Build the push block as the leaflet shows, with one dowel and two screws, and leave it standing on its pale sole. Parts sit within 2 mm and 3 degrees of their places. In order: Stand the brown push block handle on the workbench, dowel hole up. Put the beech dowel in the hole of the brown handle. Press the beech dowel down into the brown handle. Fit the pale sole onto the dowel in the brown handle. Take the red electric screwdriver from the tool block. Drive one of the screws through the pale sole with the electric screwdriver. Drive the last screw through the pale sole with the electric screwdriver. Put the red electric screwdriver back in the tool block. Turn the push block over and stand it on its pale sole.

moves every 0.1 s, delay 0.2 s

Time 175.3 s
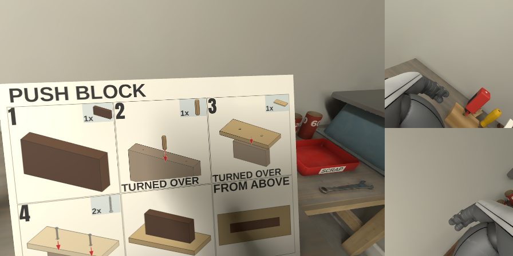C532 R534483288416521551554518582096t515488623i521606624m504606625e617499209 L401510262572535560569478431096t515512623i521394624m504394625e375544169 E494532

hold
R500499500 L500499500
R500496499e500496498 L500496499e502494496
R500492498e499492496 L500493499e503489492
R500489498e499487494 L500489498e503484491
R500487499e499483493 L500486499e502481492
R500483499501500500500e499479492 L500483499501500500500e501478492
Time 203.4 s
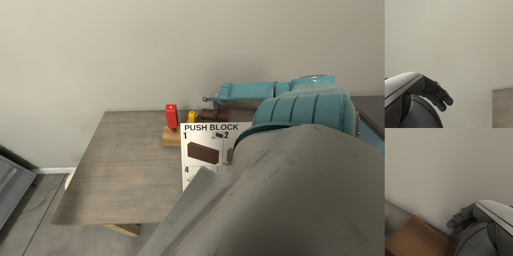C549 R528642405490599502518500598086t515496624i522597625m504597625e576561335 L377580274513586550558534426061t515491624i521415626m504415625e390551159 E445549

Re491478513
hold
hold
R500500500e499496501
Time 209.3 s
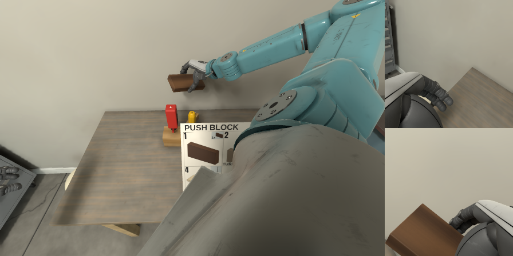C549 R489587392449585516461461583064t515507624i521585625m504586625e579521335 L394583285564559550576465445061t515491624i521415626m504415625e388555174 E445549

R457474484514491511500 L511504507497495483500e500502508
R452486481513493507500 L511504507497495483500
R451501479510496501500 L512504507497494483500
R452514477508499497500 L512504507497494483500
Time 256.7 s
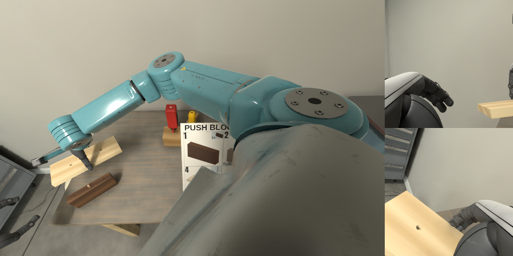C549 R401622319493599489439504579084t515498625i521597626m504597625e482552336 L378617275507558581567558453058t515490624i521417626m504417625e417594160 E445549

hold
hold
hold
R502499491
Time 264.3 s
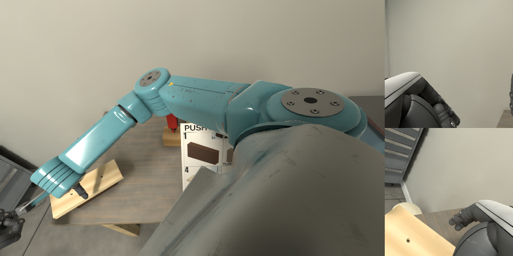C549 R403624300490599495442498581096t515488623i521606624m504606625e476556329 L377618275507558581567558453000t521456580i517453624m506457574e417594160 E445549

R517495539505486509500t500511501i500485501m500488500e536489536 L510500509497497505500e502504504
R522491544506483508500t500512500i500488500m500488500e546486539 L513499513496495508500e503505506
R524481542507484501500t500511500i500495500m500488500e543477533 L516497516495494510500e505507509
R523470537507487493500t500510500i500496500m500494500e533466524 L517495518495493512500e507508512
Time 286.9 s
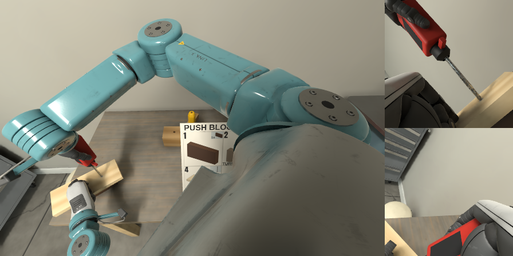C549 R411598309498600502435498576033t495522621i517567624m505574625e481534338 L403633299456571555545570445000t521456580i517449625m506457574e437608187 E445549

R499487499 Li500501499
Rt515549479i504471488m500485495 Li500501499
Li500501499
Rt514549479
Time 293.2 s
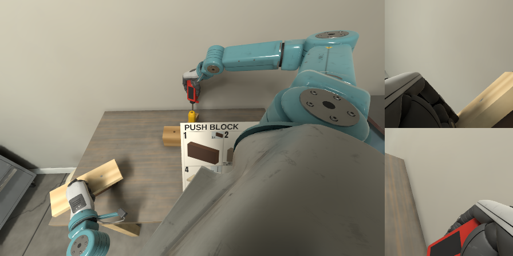C549 R495605393498600505436495577033t495522621i517567624m505573625e574539341 L403632299456571555545570445000t521456580i517449625m506457574e437608186 E445549

R499504500
R499503500
hold
hold
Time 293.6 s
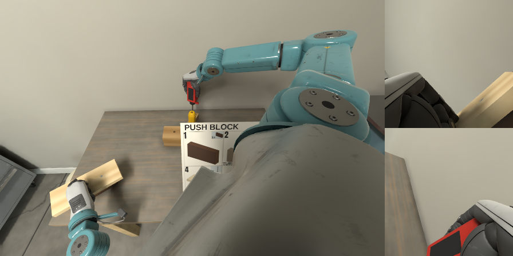C549 R495606393498600505436495577033t495522621i517566624m505573625e574539341 L403632299456571555545570445000t521456580i517449625m506457574e437608186 E445549

R500504500
hold
R500505500
hold
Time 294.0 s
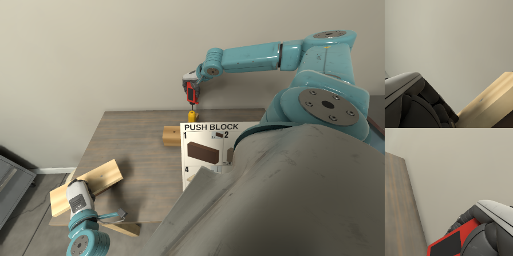C549 R494606393498600505436495577033t495522621i517566624m505573625e574539342 L403632299456571555545570445000t521456580i517449625m506457574e437608186 E445549

Rt519547481
hold
hold
R501500500 L499507499
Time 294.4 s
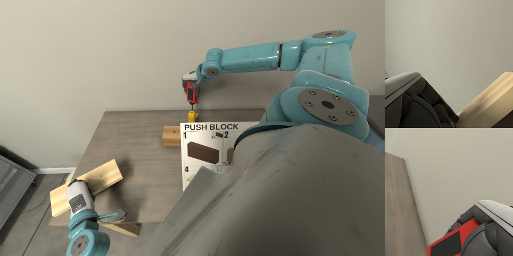C549 R494606393498600506436494577033t495522621i517566624m505573625e574539342 L403632299456571555545570445000t521456580i517449625m506457574e437608187 E445549

R501496500
R500493502
R498491503
hold
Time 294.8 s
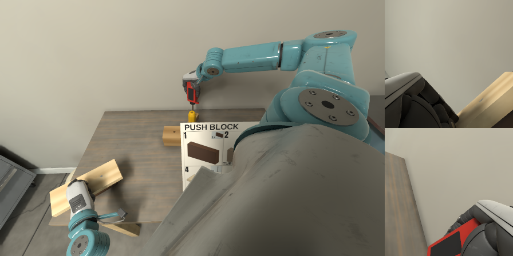C549 R495606393498600505436495577032t494522621i517566624m505573625e574539341 L403632299456571555545570445000t521456580i517449625m506457574e437608186 E445549

R499497501
hold
hold
hold
R500501498
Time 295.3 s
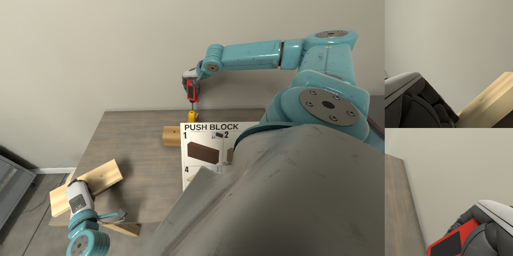C549 R494604394498600505436495577032t494522621i517566624m505573625e574539341 L403632299456571555545570445000t521456580i517449625m506457574e437608186 E445549

R501502497
R501503497
R500504499
R500504500
R500504500
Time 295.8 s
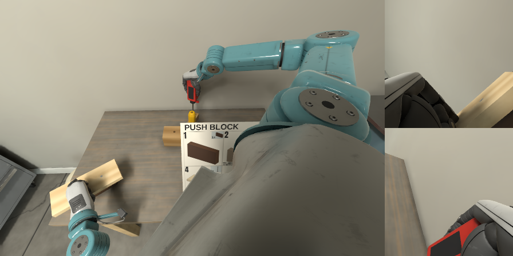C549 R495605393498600505436495577032t494522621i517566624m505573625e574539341 L403632299456571555545570445000t521456580i517449625m506457574e437608186 E445549

R499503500
R499503500
hold
hold
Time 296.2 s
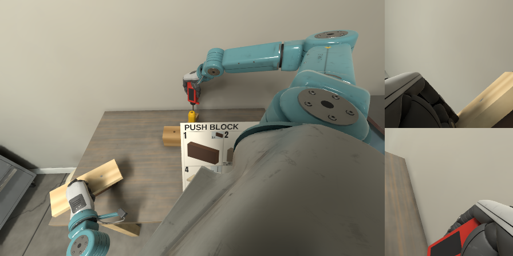C549 R495606393498600505436495577032t494522620i517566624m505573625e574539341 L403632299456571555545570445000t521456580i517449625m506457574e437608186 E445549

R500503500
R500504500
hold
hold
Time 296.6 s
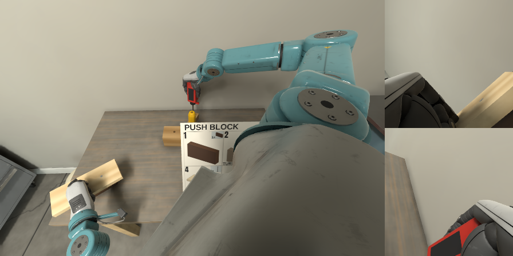C549 R495607393498600505436495577032t494522620i517566624m505573625e574539341 L403632299456571555545570445000t521456580i517449625m506457574e437608186 E445549

hold
hold
hold
hold
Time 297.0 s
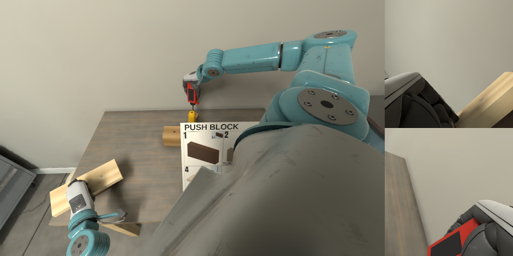C549 R495607393498600505436495577032t494522620i517566624m505573625e574539341 L403632299456571555545570445000t521456580i517449625m506457574e437608186 E445549

hold
hold
hold
Rt522547481
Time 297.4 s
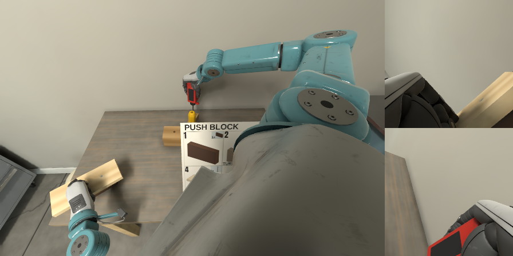C549 R495607393498600505436495577032t494522620i517566624m505573625e574539341 L403632299456571555545570445000t521456580i517449625m506457574e437608186 E445549

hold
hold
hold
hold
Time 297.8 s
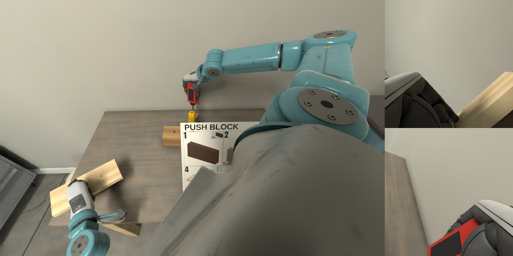C549 R495607393498600505436495577032t494522620i517566624m505573625e574539341 L403632299456571555545570445000t521456580i517449625m506457574e437608186 E445549

hold
hold
hold
hold
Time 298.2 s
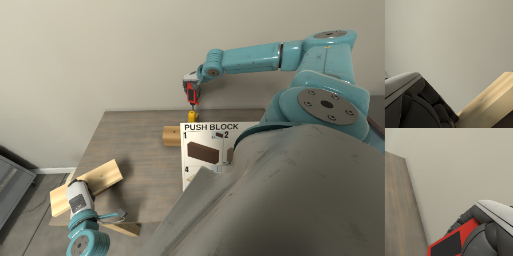C549 R495607393498600505436495577032t494522621i517566624m505573625e574539341 L403632299456571555545570445000t521456580i517449625m506457574e437608186 E445549

hold
hold
Li501502499
Li501502499
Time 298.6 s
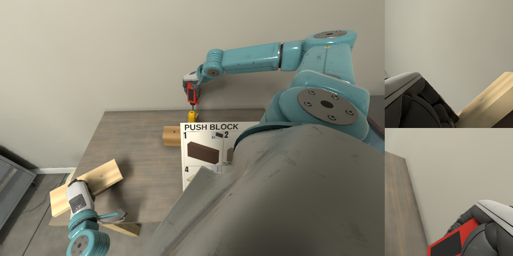C549 R495607393498600505436495577032t494522621i517566624m505573625e574539341 L403632299456571555545570445000t521456580i517449625m506457574e437608186 E445549

Li501502499
Li500502499
Li500503498
Li500503498
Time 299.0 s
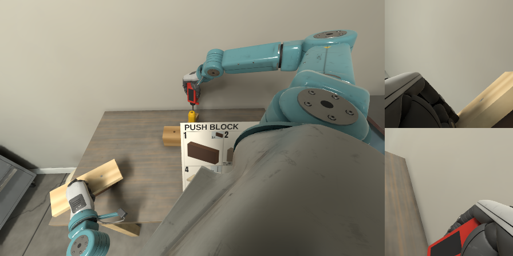C549 R495607393498600505436495577032t494522621i517566624m505573625e574539341 L403632299456571555545570445000t521456580i517449625m506457574e437608186 E445549

Li500503498
Li500502499
Li500502499
Li500502499
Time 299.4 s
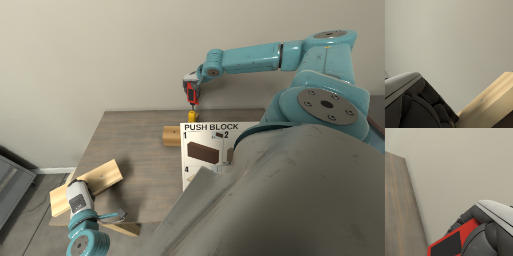C549 R495607393498600505436495577032t494522621i517566624m505573625e574539341 L403632299456571555545570445000t521456580i517449625m506457574e437608186 E445549

Li500502499
Li500502499
Li500502499
Li500502499
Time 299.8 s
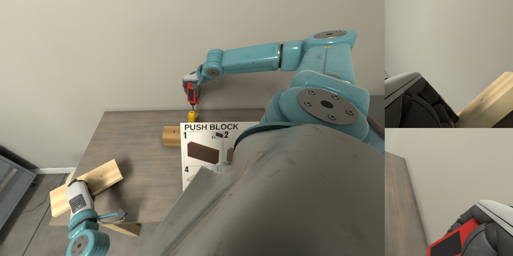C549 R495607393498600505436495577032t494522621i517566624m505573625e574539341 L403632299456571555545570445000t521456580i517449625m506457574e437608186 E445549

Li500502499
Li500502499
Li500502499
Li500502499
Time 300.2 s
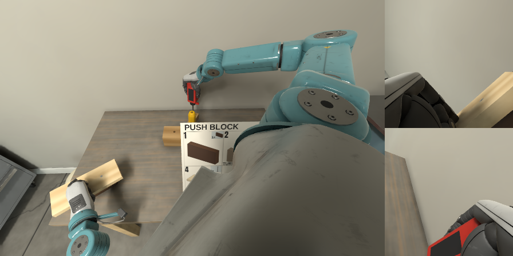C549 R495607393498600505436495577032t494522621i517566624m505573625e574539341 L403632299456571555545570445000t521456580i517449625m506457574e437608186 E445549

Li500502499
Li500502499
Li500502499
Li500502499
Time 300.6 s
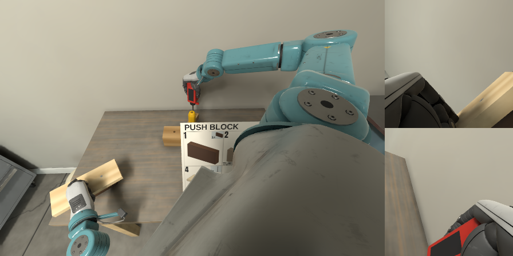C549 R495607393498600505436495577032t494522621i517566624m505573625e574539341 L403632299456571555545570445000t521456580i517449625m506457574e437608186 E445549

Li500502499
Li500502499
R500501501 Li500502499
R500494501 Li500502499
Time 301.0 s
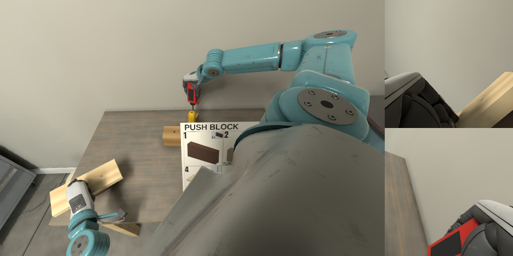C549 R495607393498600505436495577032t494522621i517566624m505573625e574539341 L403632299456571555545570445000t521456580i517449625m506457574e437608186 E445549

R500486501 Li500502499
R499478500 Li500502499
R499476500 Li500502499
R499477500 Li500502499
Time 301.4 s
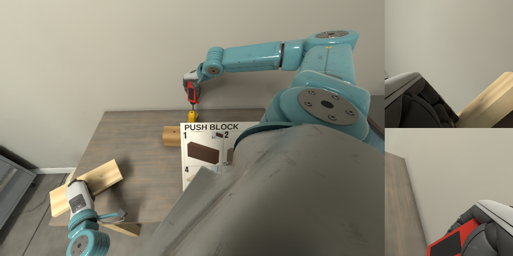C549 R495605393498600505436495577033t495522621i517566624m505573625e575539341 L403632299456571555545570445000t521456580i517449625m506457574e437608186 E445549

R499481500 Li500502499
R499489500 Li500502499
Li500502499
R499499501 Li500502499
